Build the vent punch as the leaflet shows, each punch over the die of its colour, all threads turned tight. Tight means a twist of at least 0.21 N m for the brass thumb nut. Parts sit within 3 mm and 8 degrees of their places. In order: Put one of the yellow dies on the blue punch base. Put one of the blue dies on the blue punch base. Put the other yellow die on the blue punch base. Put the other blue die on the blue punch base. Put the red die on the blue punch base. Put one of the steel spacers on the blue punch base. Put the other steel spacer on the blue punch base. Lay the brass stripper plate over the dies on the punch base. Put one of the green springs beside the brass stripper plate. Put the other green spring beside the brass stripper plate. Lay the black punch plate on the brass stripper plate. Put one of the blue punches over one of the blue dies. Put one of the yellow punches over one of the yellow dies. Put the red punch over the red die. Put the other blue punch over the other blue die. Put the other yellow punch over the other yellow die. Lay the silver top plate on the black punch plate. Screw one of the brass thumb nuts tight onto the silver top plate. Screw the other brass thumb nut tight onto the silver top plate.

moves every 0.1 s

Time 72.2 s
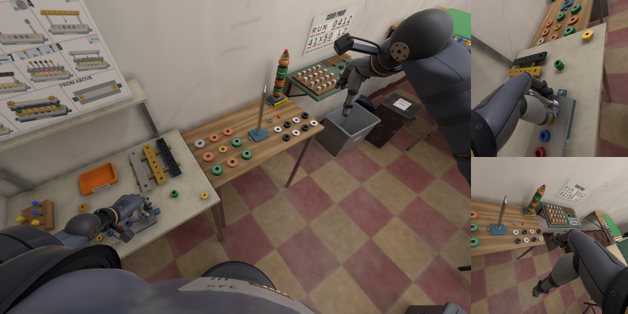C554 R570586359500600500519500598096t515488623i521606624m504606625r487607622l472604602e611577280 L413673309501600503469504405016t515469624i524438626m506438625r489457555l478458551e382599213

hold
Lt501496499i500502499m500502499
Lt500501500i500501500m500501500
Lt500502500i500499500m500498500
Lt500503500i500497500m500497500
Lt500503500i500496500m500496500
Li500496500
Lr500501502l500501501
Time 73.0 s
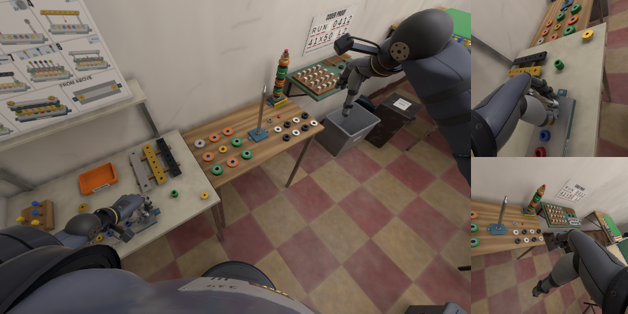C554 R570586359500600500519500598096t515488623i521606624m504606625r487607622l472604602e611577280 L413674309501600503469503405023t515472624i524434626m506434625r489457555l478458551e382599213

Lr500502506l501502505
L498495500r500501504l501501504
L495487502r500501506l501501506
L488481510500503500500t500508500i500493500m500492500r500501505
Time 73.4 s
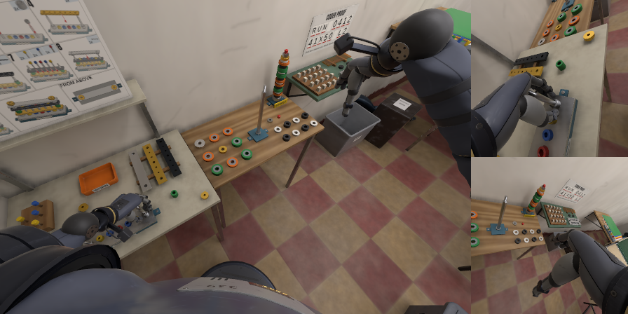C554 R570586359500600500519500598096t515488623i521606624m504606625r487607622l472604602e611577280 L412671309501600503469504405025t515473624i524433626m506433625r490459561l478460556e381597213

L480480521500509500500t500512500i500489500m500489500r500501505l501501504
L481484535499515500500t500510500r500500502
L490490546499518500500r500500501e464466571
L498495549499517501500
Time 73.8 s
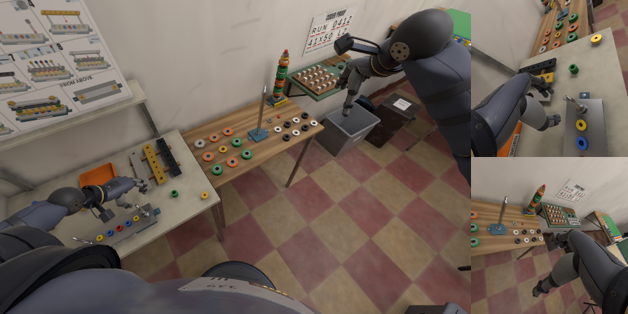C554 R570586359500600500519500598096t515488623i521606624m504606625r487607622l472604602e611577281 L406664323502600502451503413046t515484624i524423626m506423625r490460566l479461560e366583235

L502498544499515501500
L503500539500514501500e501505544
L502502538500514500500e514533528
L503505539500514500500e525550524
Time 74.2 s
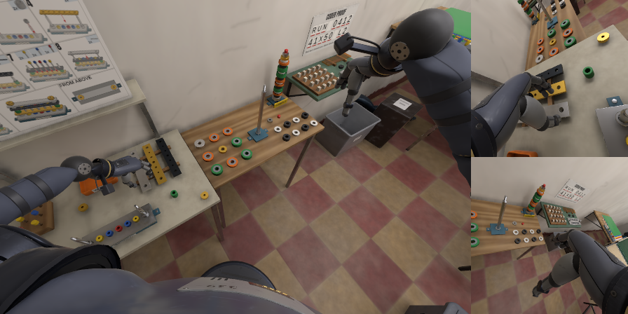C554 R570586359500600500519500598096t515488623i521606624m504606625r487607622l472604602e610577280 L406664341500600500433501426047t515484624i524422626m506423625r490460566l479461560e365586255

L503508543500516500500e533552531
L502512547500518501500e538543545
L501514548500517501500
L498514540500510500500
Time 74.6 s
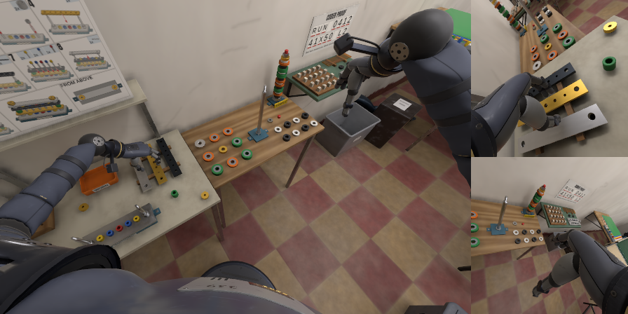C554 R570586359500600500519500598096t515488623i521606624m504606625r487607622l472604602e611577280 L407670360500600499417500445047t515484624i524422626m506423625r490460566l479461560e381604273

L496512528501504500500
L496506513501501501500
L498501503
hold
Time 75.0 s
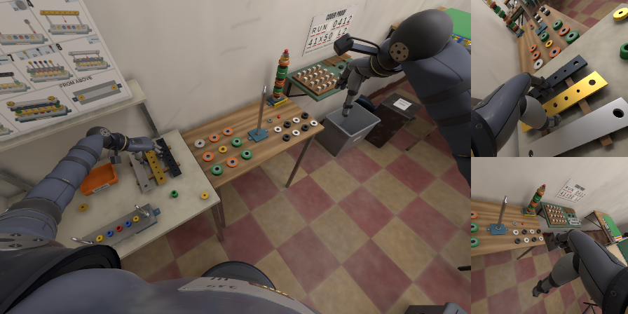C554 R570586359500600500519500598096t515488623i521606624m504606625r487607622l472604602e611577280 L406673368500600500415500448047t515484624i524422626m506423625r490460566l479461560e387606282

hold
L500503500
L501506500
L501507499
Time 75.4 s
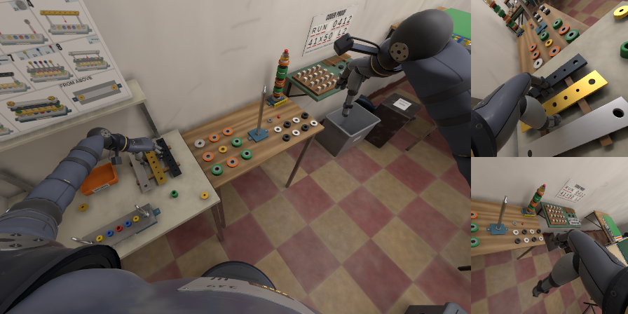C554 R570586359500600500519500598096t515488623i521606624m504606625r487607622l472604602e611577280 L406674368500600500415500448047t515484624i524422626m506423625r490460566l479461560e387606282

L500507500t500498500i499501500m500501500
L500506500i500502500m500502500
L500504500i500502500
hold
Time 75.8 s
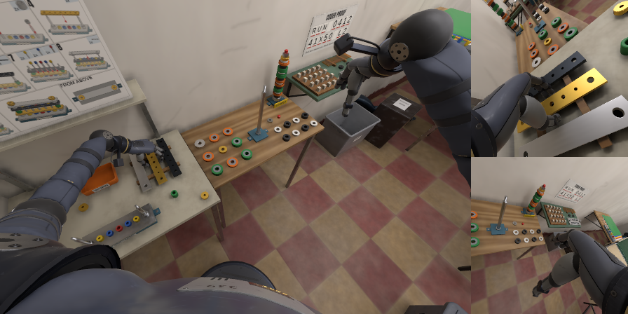C554 R570586359500600500519500598096t515488623i521606624m504606625r487607622l472604602e611577280 L406677368500600500415500448044t515483624i524424626m506424625r490460566l479461560e389607283

hold
Lt500496500i500505500m500504500
Lt500490500i500506500m500505500
Lt500495500i500506500m500505500
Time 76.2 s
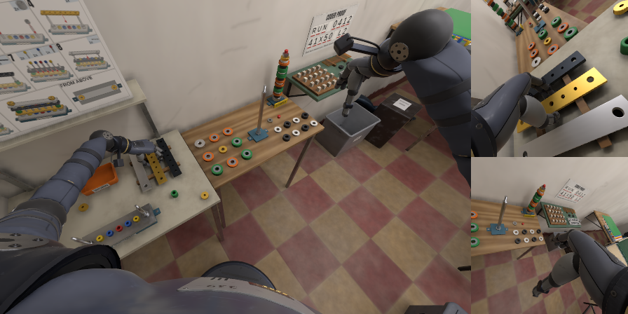C554 R570586359500600500519500598096t515488623i521606624m504606625r487607622l472604602e611577280 L406677368500600500415500448034t515477625i524428626m506428626r490460566l479461560e389607283

Lt500496500i500506500m500505500
Lt501492498i499505498m500504498
Lt502475492i498512496m499511495r500499498l500499498
Lt504461484i497519493m499518492r500500497l501500497
Lt505459482i498522493m499520492l501500497
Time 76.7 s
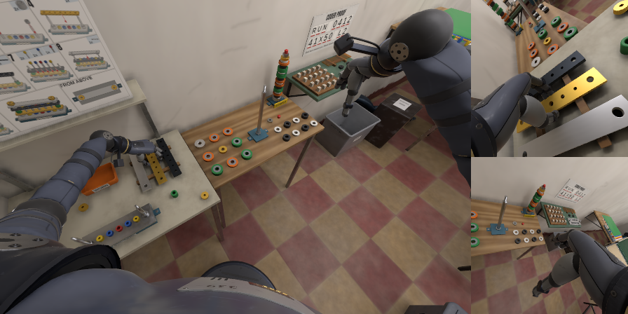C554 R570586359500600500519500598096t515488623i521606624m504606625r487607622l472604602e611577280 L406677368500600500415500448030t515475624i523430625m506430625r490460564l479461557e389607283

L500498500500499500500r500500497l501500497
L501492496500496500500t505460482r500500497
L502484490500492500500l500500498
L500478482500487500500t504463485i497521494m499519493r500499497l500500498
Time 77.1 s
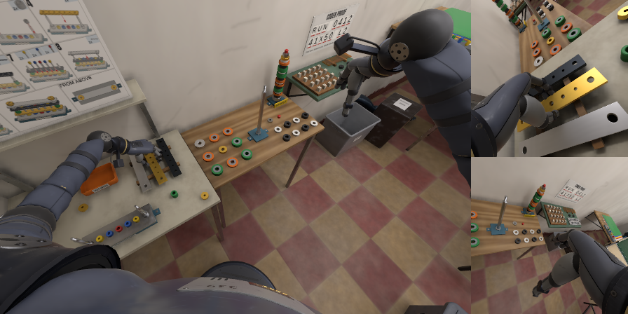C554 R570586359500600500519500598096t515488623i521606624m504606625r487607622l472604602e611577280 L407673364500600499420499441030t515475624i525430625m506430625r490460560l479461555e386606278

L498475475500483500500t504467487i497519495m499517494l500499498
L496475472501482500500t503470489i497517495m500516494r500499497l500499498
L494477473501481499500t503473491i497515496m500514495l500499498
L492479474500481499500t502476493i498513497m500512496r500499498
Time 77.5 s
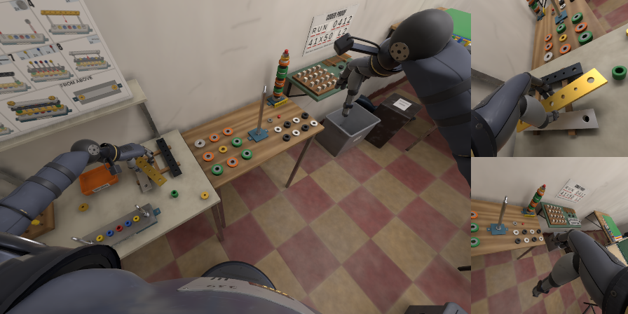C554 R570586359500600500519500598096t515488623i521606624m504606625r487607622l472604602e611577280 L404664353500600500439500421030t515475624i524430626m506430625r490459557l478460552e374598262

L491479475499481500500t502479494m499511496l500499499
L492479474499482500500t502479494i499512497r500499499
L492480473500482499500r500499499
L491481472500481499500t503472491i498515496m500513495l500499500
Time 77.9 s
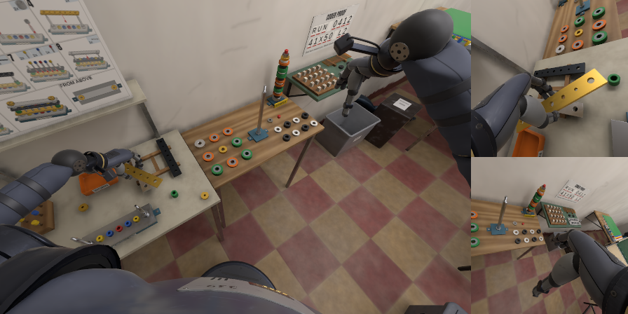C554 R570586359500600500519500598096t515488623i521606624m504606625r487607622l472604602e611577280 L400656342500600500463501407031t515476624i524430626m506430625r490458556l478459551e367589248

L490482472500481500500t504467488i498517495m500515494
L490484471499481500500t504465486i498518494m499516493
L491485470499481500500
L492487469499481501500t504466487
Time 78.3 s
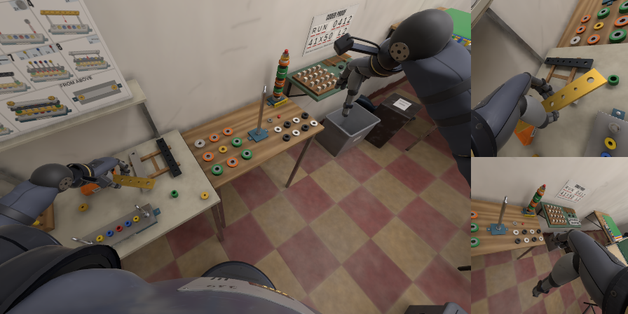C554 R570586359500600500519500598096t515488623i521606624m504606625r487607622l472604602e611577280 L396649329500600501490501400030t515475624i524430625m506430625r490457556l478458551e371592231

L492489468499481501500
L494492467499481500500
L496494467500481500500t503469488i498517495m500515494
L498497466500481500500t503470489i498516495m500514495
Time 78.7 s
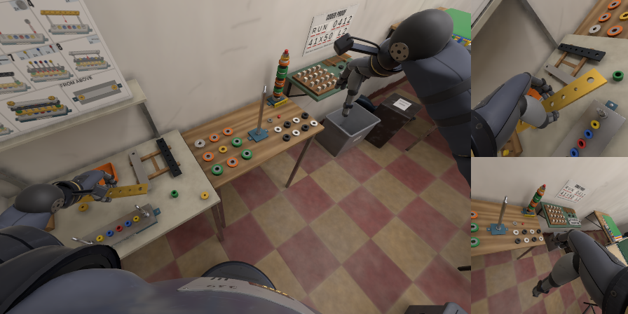C554 R570586359500600500519500598096t515488623i521606624m504606625r487607622l472604602e611577280 L393646316500600501519501402030t515476624i524431625m506430625r490457556l478458551e381597214

L499499466499481500500t503471490i498515496m500513496
L500501466499481500500t503472491
L501503467499482500500t503473491
L502505471499484500500t503474491i499514496m500513495
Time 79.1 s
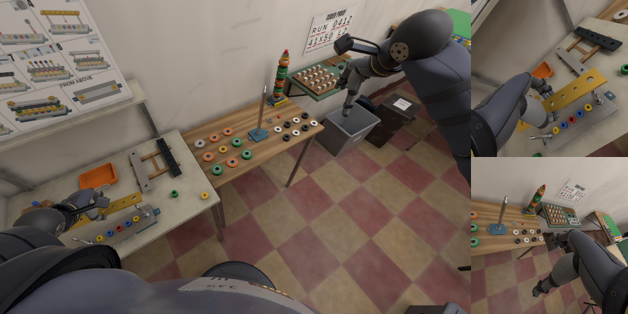C554 R570586359500600500519500598096t515488623i521606624m504606625r487607622l472604602e611577280 L393648301500600500545500411030t515476624i523430626m506430625r490457556l478458551e395601200

L502505478500488500500t502475492m500512495
L501503488500493500500t502474491m500513495
L501500496t503471491i498515496m499514495
hold
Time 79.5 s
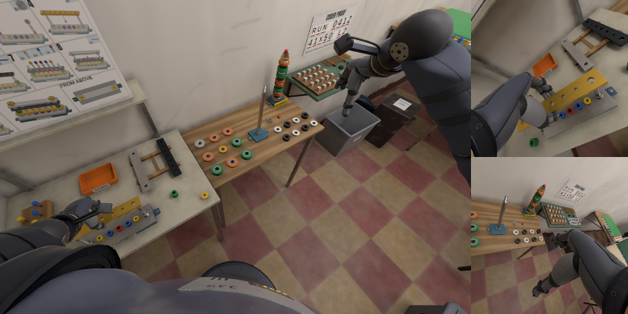C554 R570586359500600500519500598096t515488623i521606624m504606625r487607622l472604602e611577280 L393649297500600500553500415030t515476624i524431626m507430625r490457556l478458551e403603195

Lt503470490
L500499500t503471490
L501503499499500500500
L501506500498499500500t503472490
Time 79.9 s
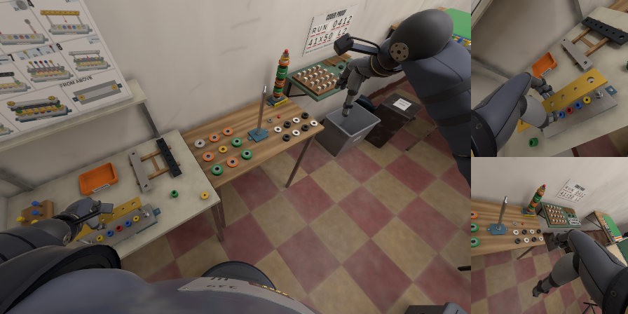C554 R570586359500600500519500598096t515488623i521606624m504606625r487607622l472604602e611577280 L393650297500600499553499415030t515476624i524431626m506430625r490457556l478458551e403603195

L500508500
L500509500
L500510499
L501509499
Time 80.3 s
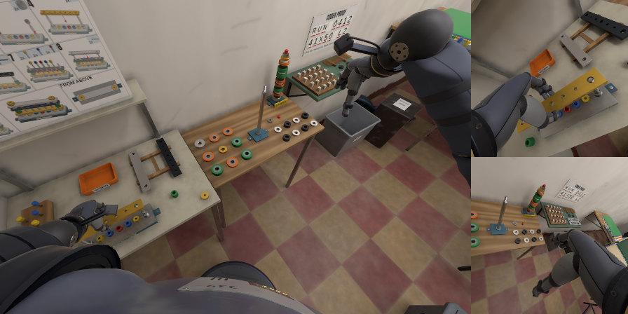C554 R570586359500600500519500598096t515488623i521606624m504606625r487607622l472604602e611577280 L393655297500600498553498415030t515475624i524430626m506430625r490457556l478458551e405605196

L501509500
L500509500
L500513500
L500517500
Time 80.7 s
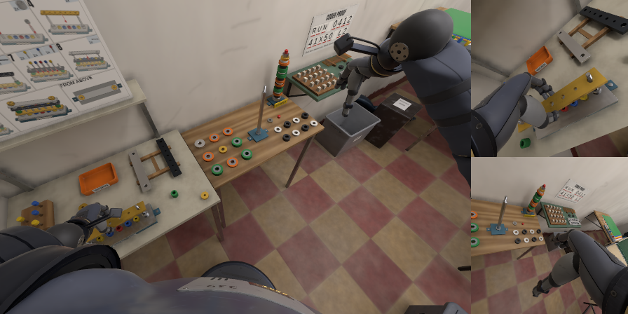C554 R570586359500600500519500598096t515488623i521606624m504606625r487607622l472604602e611577280 L393661297500600498553498415030t515476624i524430626m506430625r490457556l478458551e407606196

L500519500
L500519500
L500516500
L501512500
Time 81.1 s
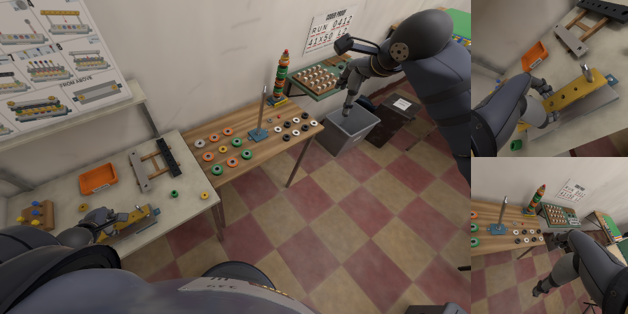C554 R570586359500600500519500598096t515488623i521606624m504606625r487607622l472604602e611577280 L393669297500600498553498415030t515476624i524431626m506430625r490457556l478458551e410609197

L501507500e499501501
L500504499
hold
hold
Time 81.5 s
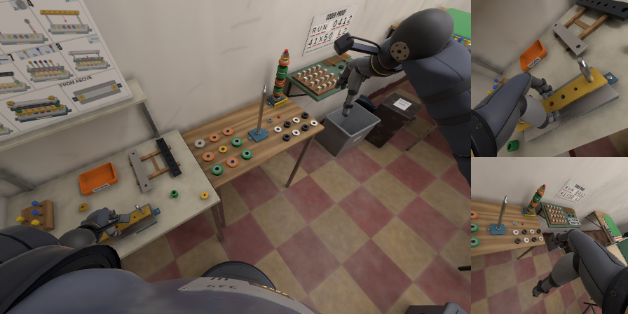C554 R570586359500600500519500598096t515488623i521606624m504606625r487607622l472604602e611577280 L393671297500600499553499415030t515476624i524431626m506430625r490457556l478458551e409609197

hold
L500501500t502478493i499512497m500511496
Lt501492498i499504499m500504499
Lt500501500i500499500m500499500
Lt500502500i500498500m500498500
Lt500503500i500497500m500497500
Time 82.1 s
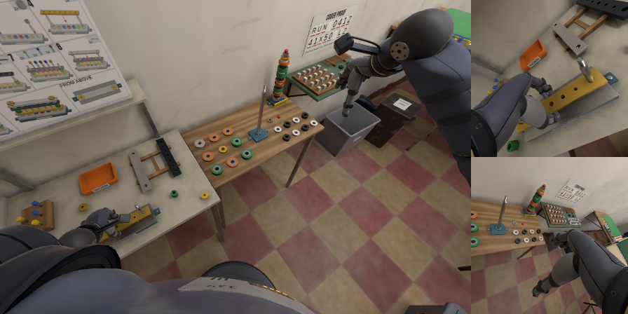C554 R570586359500600500519500598096t515488623i521606624m504606625r487607622l472604602e611577280 L393671297500600498553499415035t515478624i524429626m507428625r490457556l478458551e409609197

Lt500503500i500496500m500496500
Lt500504500i500496500m500496500r500500503l501502503
Lm500498500r500501504l500501503
L500498499t500501500r500502507l500501504
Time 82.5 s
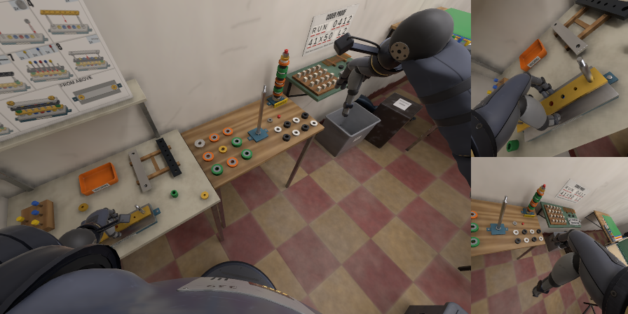C554 R570586359500600500519500598096t515488623i521606624m504606625r487607622l472604602e611577280 L393671297500600498553499415043t515482624i524424626m507424625r490458559l478459554e409609197

L500492497r500501504
L500485493t500497500i500504500m500503500r500501506l501502505
L500483481t501490499i499505499m500505499r500500503
L499486468500499500500t500497500i500503500m500502500r500500503
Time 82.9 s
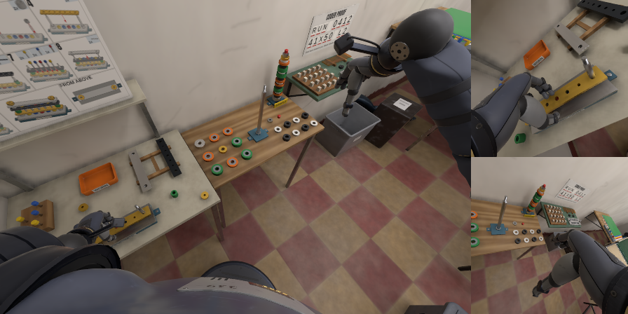C554 R570586359500600500519500598096t515488623i521606624m504606625r487607622l472604602e611577280 L393665291500600498553499415033t515476624i523428625m507428625r490460566l479461559e410605192

L495490459500494500500t501490498i499506499m500505498r500500499
L490495455500489500500t500503500i500499500m500499500r500500501
L481500457500485500500
L473504463501483500500m500498501r500500501
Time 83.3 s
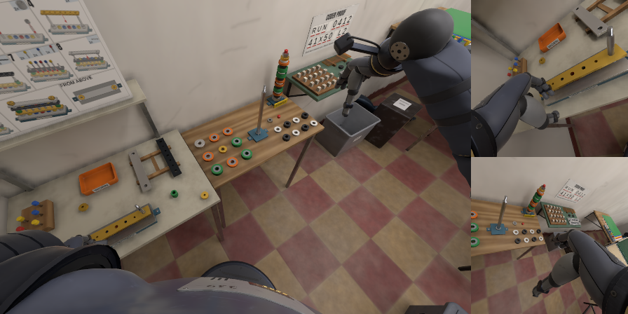C554 R570586359500600500519500598096t515488623i521606624m504606625r487607622l472604602e610577281 L387664273500600499567499426035t515477624i523428625m507428625r490460566l479461559e420594180

L464508473501483500500t500502501
L458511483500483500500
L455512492500483500500e491515512
L456512497500484501500e488518515
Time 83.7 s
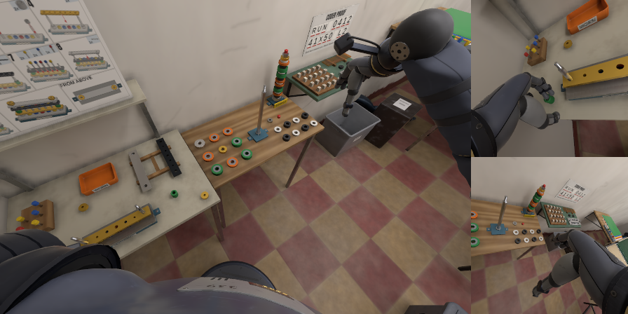C554 R570586359500600500519500598096t515488623i521606624m504606625r487607622l472604602e611577280 L369668266501600500584499446036t515479625i523428625m507428625r490460566l479461559e422596181

L465512501500489501500
L475511502500494501500
L487506501
L496502500
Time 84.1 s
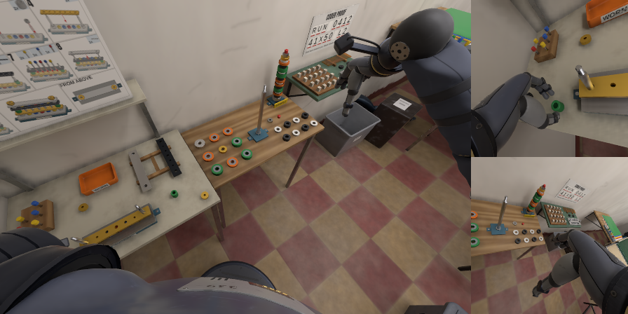C554 R570586359500600500519500598096t515488623i521606624m504606625r487607622l472604602e611577280 L360672267500600500588500453036t515479625i523428625m507428625r490460566l479461559e417601186

L500500500500500500500
hold
hold
L501504500
L502508499
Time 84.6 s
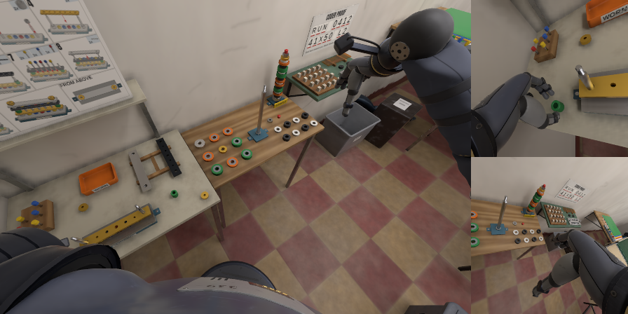C554 R570586359500600500519500598096t515488623i521606624m504606625r487607622l472604602e611577280 L360673267500600500588500453036t515479625i523428625m507428625r490460566l479461559e417601186

L502510499
L501509500t500497500i500503500m500503500
L500507500t500496499i500501500m500501500r500500499
L500505500t500491498i500503499m500503499r500500497l500499498
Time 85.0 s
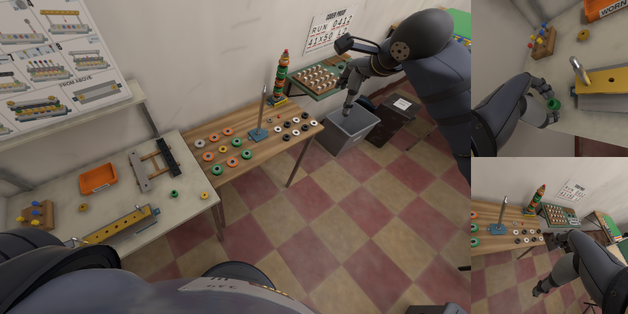C554 R570586359500600500519500598096t515488623i521606624m504606625r487607622l472604602e611577280 L360676267500600500588500453032t515476624i523429625m507430625r490460566l479461559e419603187

Lt500499500i500499500m500501500r499500500l500499500
Lt500497500i500501500m500502500r499500500
Lt500501501i500501501m500502501r500500501l500500501
Lt500497500i500510500m500504500
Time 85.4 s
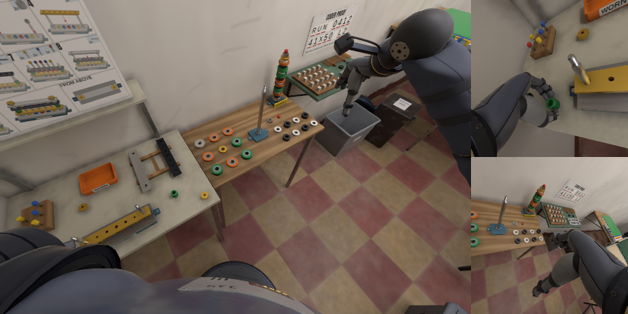C554 R570586359500600500519500598096t515488623i521606624m504606625r487607622l472604602e611577280 L360677267500600500588500453026t515472624i523431625m507432625r490460566l478460559e419604187

Lm500505500
Lt500497500i500505500m500505500
Lt500502500i500499500m500505500
Lt500498500i500501500m500500499
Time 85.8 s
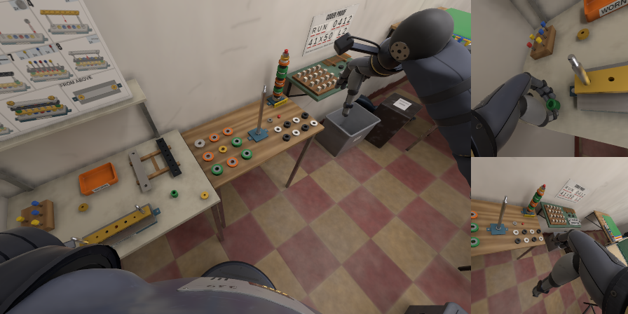C554 R570586359500600500519500598096t515488623i521606624m504606625r487607622l472604602e611577280 L360677267500600500588500453021t515473624i524437625m507437626r490460566l478461559e419604187

Lt500493498i499504499m500501498r500500498l501500499
Li500503499m500500499r500500497l501500497
L500499500t500495499
L500490503t501496499m500502500r500500497l500500498
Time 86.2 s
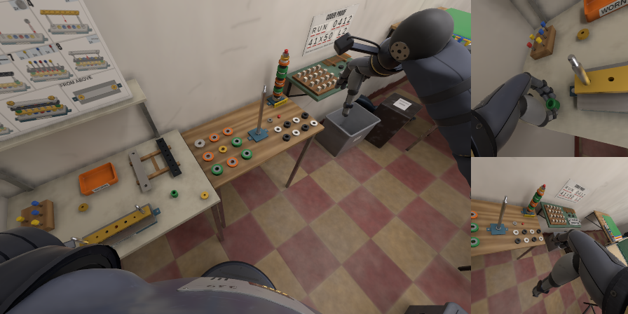C554 R570586359500600500519500598096t515488623i521606624m504606625r487607622l472604602e611577280 L361676267500600500588500453019t515470624i524437625m507436625r490460563l479460556e419604187

L501479506500499500500t501495499i499504499m499503499r500500497l500500498
L502467512500497500500t501494499l500499498
L504459517500494500500t501493499m500504499r500500497l501499498
L507455520500492500500t501492498i499505499l501499498e490505509
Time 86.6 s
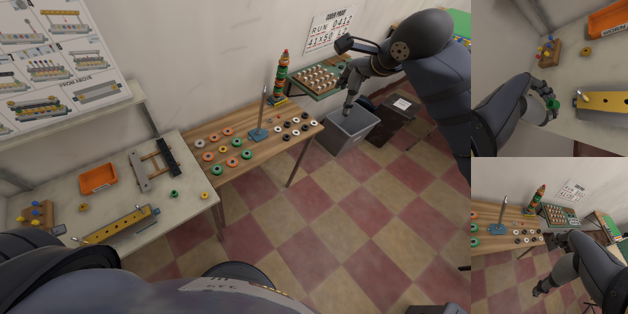C554 R570586359500600500519500598096t515488623i521606624m504606625r487607622l472604602e611577281 L362661273500600500591500458018t515470624i524438625m506437625r490460559l479459554e417603188

L510456521500491500500t501491498r500499497l500499498e487508513
L515463522500492500500t501490497i499506498m500504498l500500498
L520472521499494500500l500499498
L522486518499497500500r499499499l500499499
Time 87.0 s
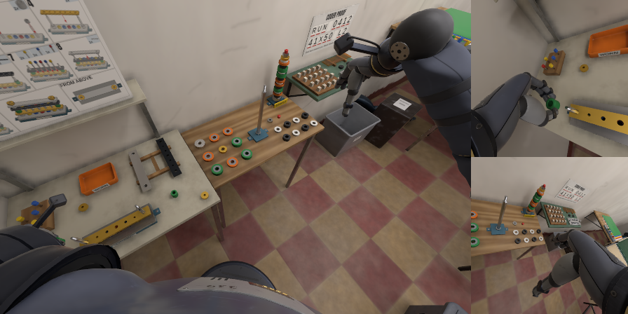C554 R570586359500600500519500598096t515488623i521606624m504606625r487607622l472604602e611577280 L369647281499600500595501468017t515470624i524438625m506437624r490459557l479458551e413608194

L520498514m500504499
L512502507
L504501502500500499500r500499499
hold
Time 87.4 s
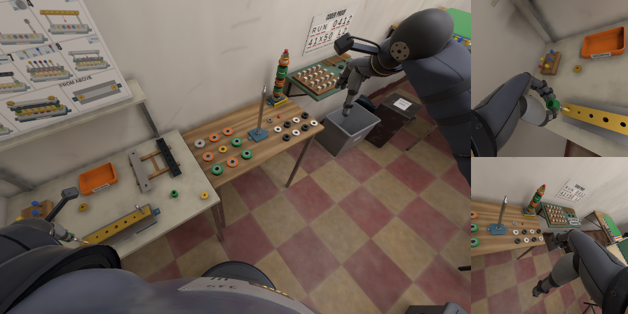C554 R570586359500600500519500598096t515488623i521606624m504606625r487607622l472604602e611577280 L373647284500600500595500469017t515470624i524438625m506437625r490458556l478458551e413612197

L500500500
hold
L500501501
L500503500501500500500
L500508500
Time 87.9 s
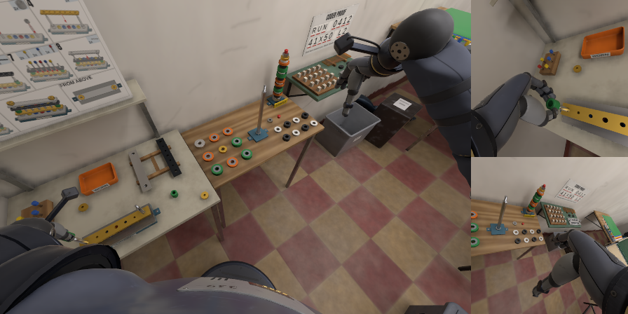C554 R570586359500600500519500598096t515488623i521606624m504606625r487607622l472604602e611577280 L373648284500600501595500469017t515470624i524438625m506437625r490457556l478458551e413612197

L500512499
L500513500
L500514500e504500499
L500518500e504500499
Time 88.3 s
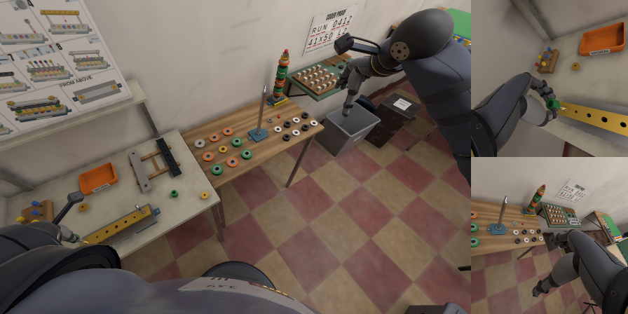C554 R570586359500600500519500598096t515488623i521606624m504606625r487607622l472604602e611577280 L373653284500600501595500469017t515470624i524438625m506437625r490457556l478458551e415612197

L500522500e505501499
L500523500e499499498
L500521500e493495497
L500516500e494496498
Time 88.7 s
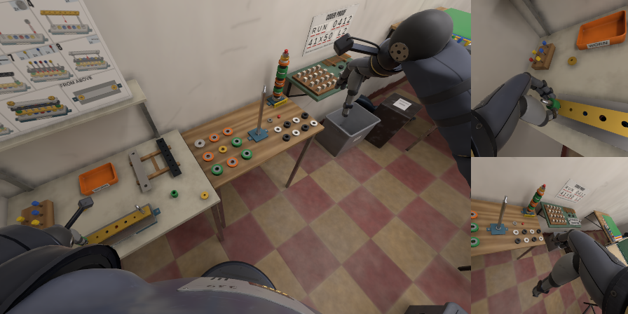C554 R570586359500600500519500598096t515488623i521606624m504606625r487607622l472604602e611577280 L373663284500600501595500469017t515470624i524438625m506437625r490457556l478458551e415612197

L500510500e499500499
L500505500
hold
hold
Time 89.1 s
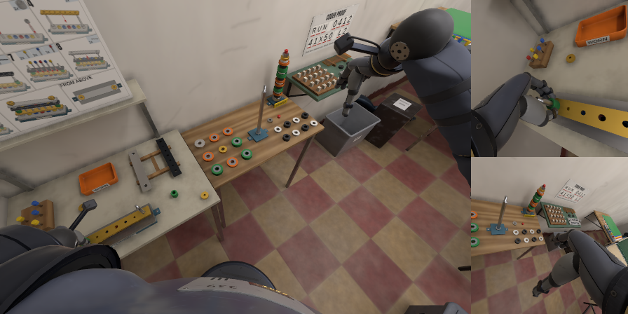C554 R570586359500600500519500598096t515488623i521606624m504606625r487607622l472604602e611577280 L373666284500600501595500469017t515470624i524438625m506437625r490457556l478458551e414612197

hold
Lt501493498i499504499m500503499
Lt500498500i500501500m500501500
Lt500501500i500499500m500499500
Lt500502500i500498500m500498500
Lt500503500i500497500m500496500
Lm500497500
Li500497500r500501501l500501501
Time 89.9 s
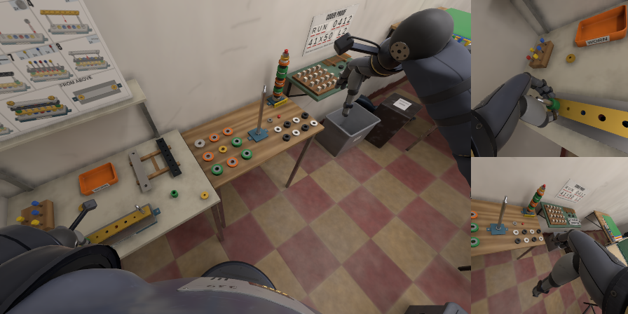C554 R570586359500600500519500598096t515488623i521606624m504606625r487607622l472604602e611577280 L373666284500600501595500469025t515473624i524435625m507433625r490457556l478458551e415612197

Lm500499500r500503503l500500503
L500498500t500501500i500498500r500502506l500501504
L500491502l501503504
L500482507t500505500i500495500m500496500r500500503l501503504
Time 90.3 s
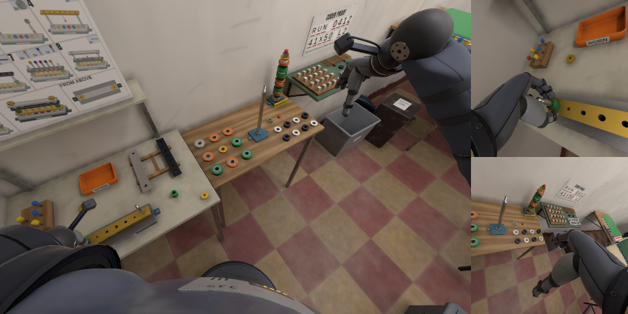C554 R570586359500600500519500598096t515488623i521606624m504606625r487607622l472604602e611577280 L374664285500600501595500469027t515474624i524432625m507432625r490460561l478460555e414612197

L503477521500501500500r500500502
L506477534500503500500r500500502e480512528
L513480542500509500500r500500502l500500502e475511533
L521483545500515500500r500500502e475508533
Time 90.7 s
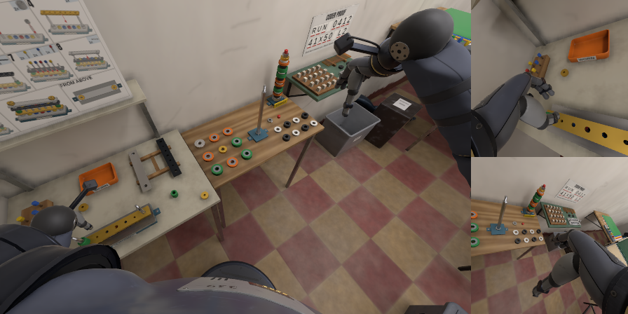C554 R570586359500600500519500598096t515488623i521606624m504606625r487607622l472604602e611577280 L377655297500600501593500463036t515478624i524428625m507428625r490460564l479462558e407615207

L530490543500518500500r500500502e480507531
L537497539500519500500e487507529
L542504533500519500500e493507525
L545510529500519500500e497507522
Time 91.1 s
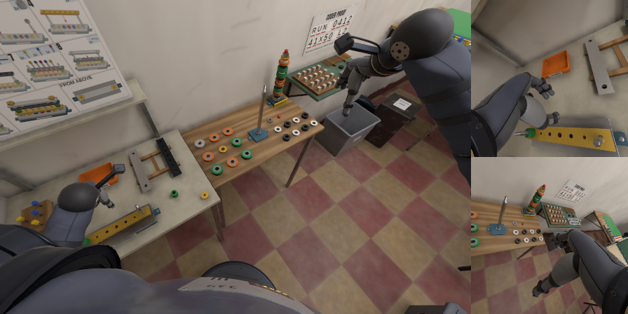C554 R570586359500600500519500598096t515488623i521606624m504606625r487607622l472604602e611577280 L392653314500600500579500439036t515479624i524428625m507428625r490460566l478461559e400619220

L547514525500519500500e501508519
L548516522500518500500e503508518
L548519519500518499500
L548521517500519499500
